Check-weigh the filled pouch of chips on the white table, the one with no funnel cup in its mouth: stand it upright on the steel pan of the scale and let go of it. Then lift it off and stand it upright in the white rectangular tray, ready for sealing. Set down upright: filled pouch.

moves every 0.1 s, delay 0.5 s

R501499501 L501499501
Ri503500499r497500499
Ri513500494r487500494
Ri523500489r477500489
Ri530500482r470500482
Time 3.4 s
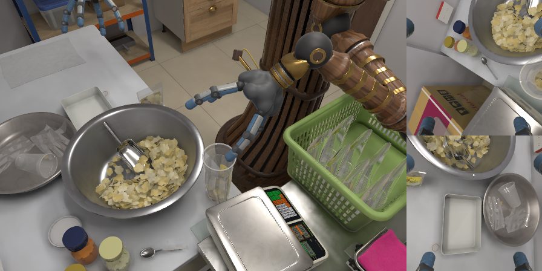C550 R394664520505576436400506500196t500390679i609500679m500609679r391500679e437674633 L511654388428567482481507598196t500610679i610500679m500390679r390500679e649663394

Ri521500487r479500487
Ri514500489r486500489
Ri506500495r494500495
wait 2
R502501500500501500500t500506500m500494500 L505496499500499500500
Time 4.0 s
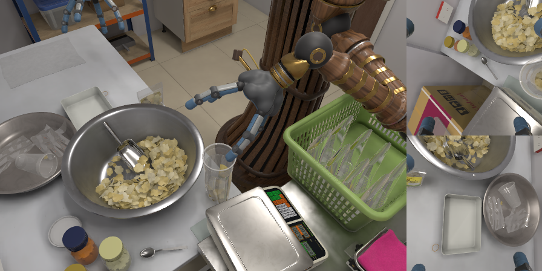C550 R394664520505576436400506500196t500390679i637500665m500609679r363500665e437674633 L511654388428567482481507598196t500610679i610500679m500390679r390500679e649663394

R504503500500502500500t500512500m500489500 L511491495500498500500
R508505499500503500500t500511500m500489500 L520483489500496500500
R511507498500505500500t500509500m500489500 L530474483500493500500
R514511497500506500500t500506500m500489500 L535470480500492500500
R516514497500507500500t500505500m500489500 L535470480500492500500
R518517496500509499500t500505500m500489500 L528475483500493500500
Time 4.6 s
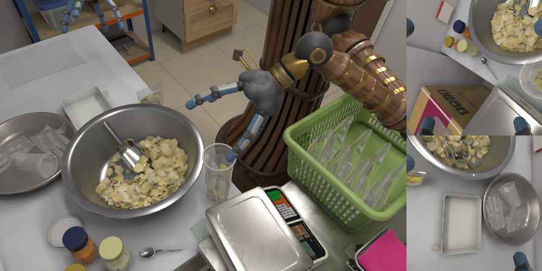C550 R394664520504576436400506500196t500392679i646500657m500608679r354500657e437674633 L511654387428567481481507598196t500610679i610500679m500390679r390500679e650662394

R521520495500511499500t500507500m500489500 L519483489500495500500
R522521495500512500500t500508500m500489500e509517506 L510491495
R523521495500511500500t500508500m500489500e509517505 L504496499
R524521495500511499500t500508500m500489500e508518501
R524522494500512499500t500508500m500488500e507517498
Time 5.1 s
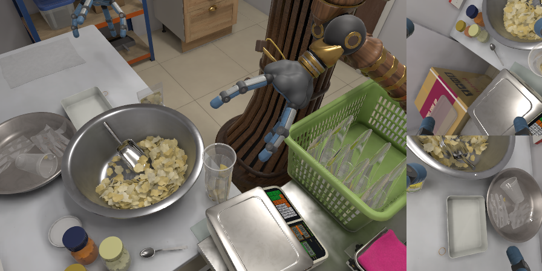C550 R400669518498577436401506510161t500408679i646500658m500588679r354500658e440680636 L527641378431567473469507595196t500610679i610500679m500390679r390500679e660655398

R523522494501512499500t500508500m500488500e506516498
R523522494501511499500t500508500m500488500e505515495
R523522494501511499500t500509500m500487500e504515493
R523522494500512500500t500511500m500487500e505516492
R524521494500512500500t500512500m500487500 L501499501
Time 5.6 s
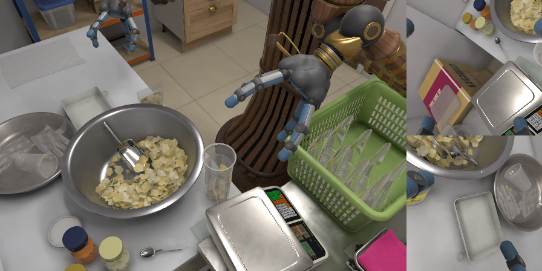C550 R412681515485577438406507532133t500420679i646500658m500572679r354500658e445690638 L532636374432567470465506593196t500610679i610500679m500390679r390500679e663652399

R524521495501511499500t500512500m500487500
R523521494501511499500t500513500m500494500
R522521494501511500500t500513499m500495499
R520520495501511500500t500513499e501511484
R518517496500510499500t500504498i499500501m500491497r501500501e501509485
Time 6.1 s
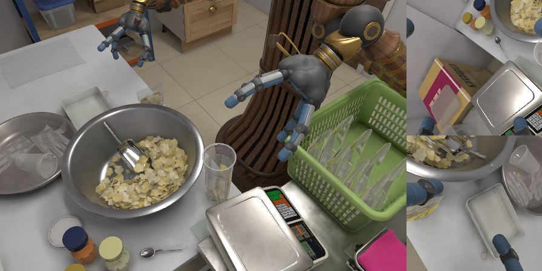C550 R424694511471577443416508553099t500434679i646500658m500552679r354500658e448699636 L532636374432567470465506593196t500610679i610500679m500390679r390500679e663652399

R515514497500508499500t500512495i496500503m500477491r504500503e501508486
R513511498501506500500t500503501i500500499m500501501r500500499
R509508499501504500500t500508498i499500501m500493497r501500501
R506505499500503500500t500517493i494500505m500482490r506500505
R504502500t500497502i501500499m500509503r499500499
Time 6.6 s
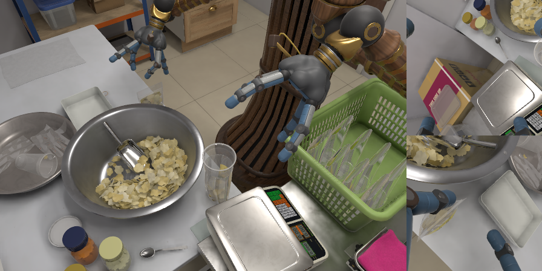C550 R435706507460578452430508571066t500455679i646500658m500541679r354500658e450708628 L532636374432567470465506593196t500610679i610500679m500390679r390500679e663652399

Rt500491505
hold
R500500501m500507502
hold
hold
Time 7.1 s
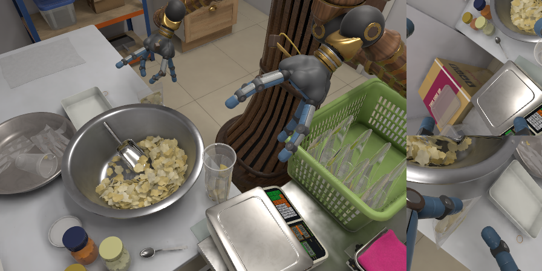C550 R441712506456578456438509578035t500469674i643500660m500523672r357500660e451712622 L533636374432567470465506593196t500610679i610500679m500390679r390500679e663652399

hold
R501499503 L500498503
hold
L501498503
hold
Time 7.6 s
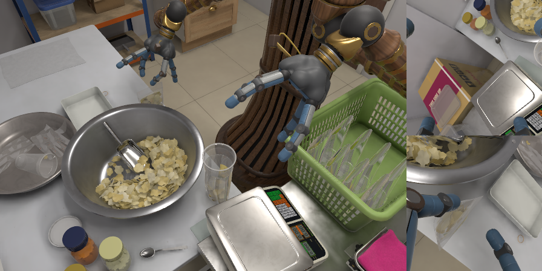C550 R442712506456578456438509578060t500460679i646500658m500539679r354500658e451712622 L533636374432567470465506593196t500610679i610500679m500390679r390500679e663652399

hold
R501506501t500504500m500497500
R501513502t500505500m500495500
R501521502t500505500e510510509
R501527502t500505500m500495500e513512511
R501528501t500505500m500495500e515513510
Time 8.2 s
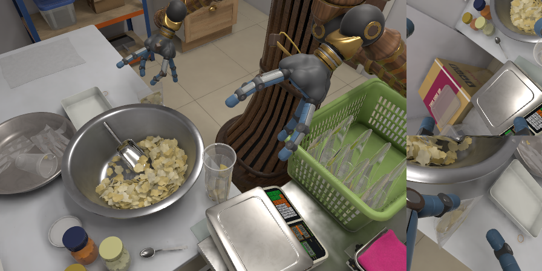C550 R442712506456578456438509578060t500460679i646500658m500539679r354500658e451712622 L533636374432567470465506593196t500610679i610500679m500390679r390500679e663652399

R501526501t500501500m500499500
R501525502t500509496i497500503m500488495r503500503
R501524502500499500500t500501500i501500500m500498500r499500500e512509509
R500519502t500506498i498500502m500491497r502500502e508505507
R500513501500500500500t500512495i495500505m500483492r505500505e506504504
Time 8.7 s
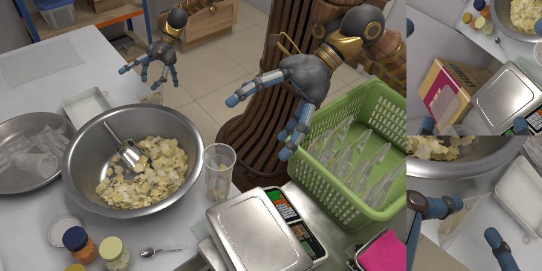C550 R442721506456578457438508578048t500467679i646500658m500534679r354500657e456717626 L533636374432567470465506593196t500610679i610500679m500390679r390500679e663652399

R501507501t500497501i501500498m500503502r499500498
Ri504500496r496500496
hold
hold
hold
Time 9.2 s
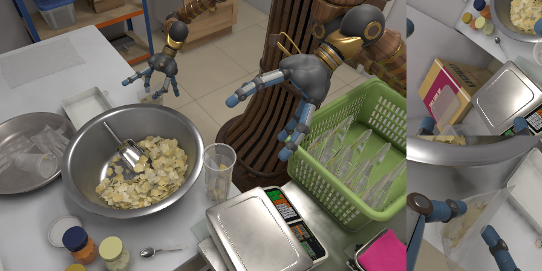C550 R442734506456578456438508578034t500473678i645500658m500527677r355500658e463723631 L533636374432567470465506593196t500610679i610500679m500390679r390500679e663652399

Rm500501500
hold
hold
hold
hold
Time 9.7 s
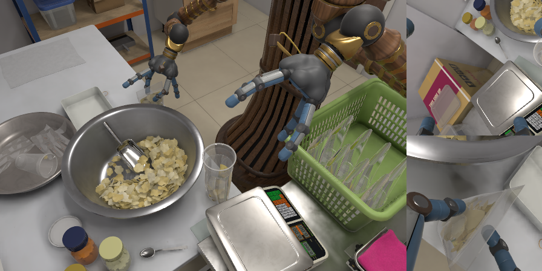C550 R442736506456578457438508578039t500470679i646500657m500529679r354500657e464723631 L533636374432567470465506593196t500610679i610500679m500390679r390500679e663652399

hold
hold
hold
hold
hold
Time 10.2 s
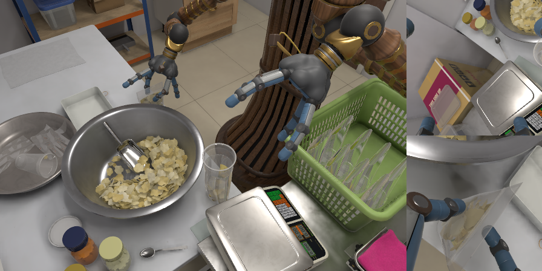C550 R442736506456578457438508578040t500470679i646500657m500530679r354500657e464723631 L533636374432567470465506593196t500610679i610500679m500390679r390500679e663652399

hold
hold
Rt500503500m500496500
Rt500505500m500495500
Rm500495500
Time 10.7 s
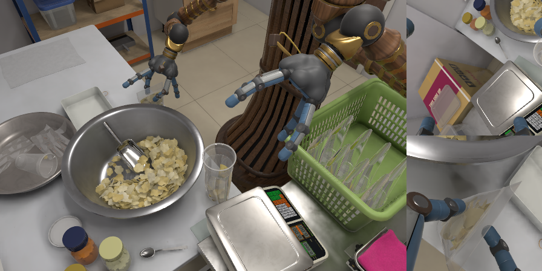C550 R442736506456578457438508578040t500470679i646500657m500530679r354500657e464723631 L533636374432567470465506593196t500610679i610500679m500390679r390500679e663652399

Rt500505500m500494500
Rt500505500m500495500
Rt500505500m500494500
Rt500505500m500494500
Rt500505500m500494499
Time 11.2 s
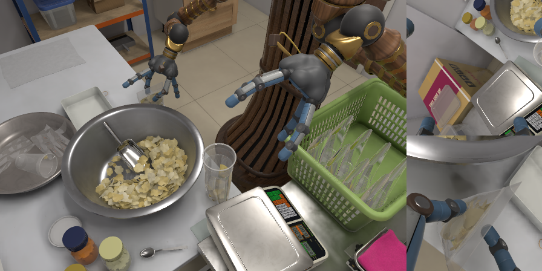C550 R442736506456578457438508578035t500473679i646500657m500527679r354500657e464723631 L533636374432567470465506593196t500610679i610500679m500390679r390500679e663652399

Rt500505500m500493499
Rt500505500m500494499
Rt500506500m500494500
Rt500506499m500494499
Rt500507499m500493499
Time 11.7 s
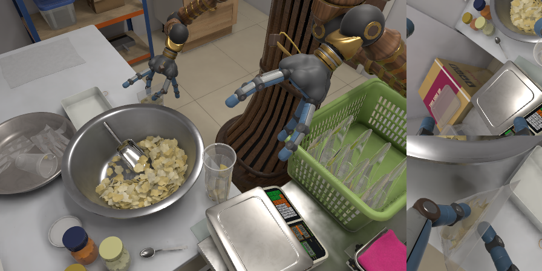C550 R442736506456578457438508578020t500480679i646500657m500519680r354500657e464723631 L533636374432567470465506593196t500610679i610500679m500390679r390500679e663652399

Rt500507499m500492499
Rt500507499m500491500
Rt500505499
Rt500508496i498500502m500486493r502500502
Rt500512493i493500506m499479489r507500506
